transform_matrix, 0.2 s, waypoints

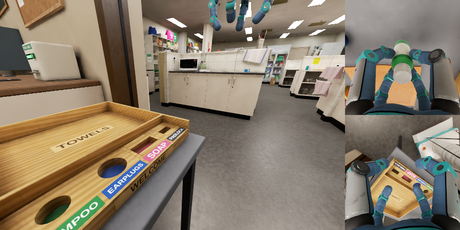R 350 -319 295, -1 0 -100, -36 93 0, 59, tips 0 -37 123, 36 0 123, 0 36 123, -36 0 123. L 463 376 101, 0 0 -100, 94 -34 0, 27, tips 0 24 123, 24 0 123, 0 -17 122, -17 0 122. Base. Camera 157 -48 204, 80 -48 -37, -52 -86 0
right matrix: -0.933 -0.360 -0.006 0.350 -0.360 0.933 0.000 -0.319 0.006 0.003 -1.000 0.295; gripper: 0.059; thumb: 0.000 -0.037 0.123; index: 0.036 0.000 0.123; middle: 0.000 0.036 0.123; ring: -0.036 0.000 0.123
left matrix: 0.338 0.941 -0.001 0.463 0.941 -0.338 0.005 0.376 0.004 -0.003 -1.000 0.101; gripper: 0.027; thumb: 0.000 0.024 0.123; index: 0.024 0.000 0.123; middle: 0.000 -0.017 0.122; ring: -0.017 0.000 0.122
base: 0.000 0.000 0.000

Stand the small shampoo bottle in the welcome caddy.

right matrix: -0.933 -0.360 -0.006 0.351 -0.360 0.933 0.001 -0.319 0.005 0.003 -1.000 0.295; gripper: 0.060
left matrix: 0.330 0.944 -0.002 0.445 0.944 -0.330 0.004 0.328 0.003 -0.003 -1.000 0.110; gripper: 0.012; thumb: 0.000 0.016 0.120; index: 0.011 0.000 0.118; middle: 0.000 -0.006 0.118; ring: -0.007 0.000 0.117
